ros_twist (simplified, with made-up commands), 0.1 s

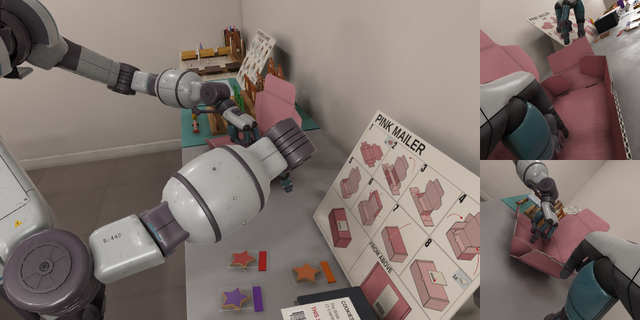R 717 -173 101, 22 35 -91, 8 92 37, 44, tips 22 13 153, 22 100 155, 8 55 93. L 676 121 18, 16 -28 -95, -56 76 -32, 0, tips 29 -52 101, 26 -57 152, 9 -54 93. Base. Camera 518 -1003 571, 10 89 -45, 99 -15 -9

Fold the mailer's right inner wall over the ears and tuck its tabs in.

right_twist: {linear: {x: -0.002, y: 0.023, z: -0.054}, angular: {x: -0.02, y: -0.04, z: -0.04}}
right_gripper: {position: 0.031}
right_thumb: {thumb_x: 0.000, thumb_y: 0.028, thumb_z: 0.000}
right_index: {index_x: 0.000, index_y: 0.000, index_z: 0.000}
right_middle: {middle_x: 0.000, middle_y: 0.000, middle_z: 0.000}
left_twist: {linear: {x: 0.000, y: 0.000, z: 0.000}, angular: {x: 0.00, y: 0.00, z: 0.00}}
left_gripper: {position: 0.000}
left_thumb: {thumb_x: 0.000, thumb_y: 0.000, thumb_z: 0.000}
left_index: {index_x: 0.000, index_y: 0.000, index_z: 0.000}
left_middle: {middle_x: 0.000, middle_y: 0.000, middle_z: 0.000}
cmd_vel: {linear: {x: 0.000, y: 0.000}, angular: {z: 0.00}}
